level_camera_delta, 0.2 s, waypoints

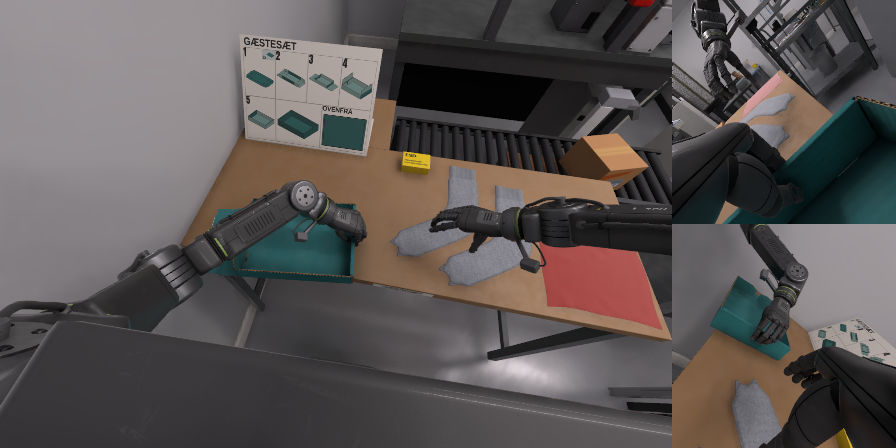R 264 557 296, -18 98 10, -86 -21 47, 81, tips 12 -11 103, 18 89 104, 3 90 105, -11 91 102, -23 88 86. L 45 637 331, 20 98 -3, -97 20 14, 3, tips 14 -29 105, 18 -45 106, 5 -44 105, -10 -44 102, -23 -45 91. Base. Head 8 59. Camera 1474, 0 86 52, 100 0 0

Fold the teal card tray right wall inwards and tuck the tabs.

R500500500t500501500i500500500m500500500r500500500l500500500 L510500543500480499497t506459474i497525486m499511494r501504498l501501500 B500500500
